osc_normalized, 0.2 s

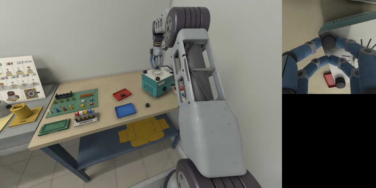R 998 -191 170, 0 0 -100, -99 -12 0, 21, tips 19 -19 147, 18 18 147, -18 5 142, -18 -6 142. Base. Head -19 39. Camera 321 162 503, 74 -26 -63, -33 -94 0

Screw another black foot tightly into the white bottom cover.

[0.017, 0.003, 0.005, -0.003, -0.002, -0.221, 0.89, 0.000, 0.000, 0.000, 0.000, 0.000, 0.000, 0.000, 0.000, 0.000, 0.000, 0.000, 0.000, 0.000, 0.000, 0.000, 0.000, 0.000]
